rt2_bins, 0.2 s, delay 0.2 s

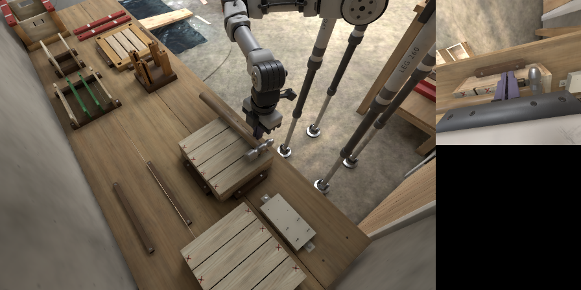R 611 25 67, 5 0 -100, -1 100 0, 2. Base. Camera 932 329 686, -27 -47 -84, -81 59 -7

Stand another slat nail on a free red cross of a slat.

0 128 128 131 128 128 128 255 128 128 128
